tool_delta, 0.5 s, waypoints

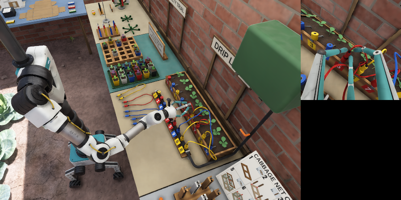R 243 1010 746, 78 30 55, 57 0 -82, 25, tips 0 -20 199, 15 9 199, -16 9 199. Base. Camera 1156, -1 79 62, 100 1 0

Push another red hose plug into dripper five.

R499501500500500498483t500521492i472483489m528484489 B500500500
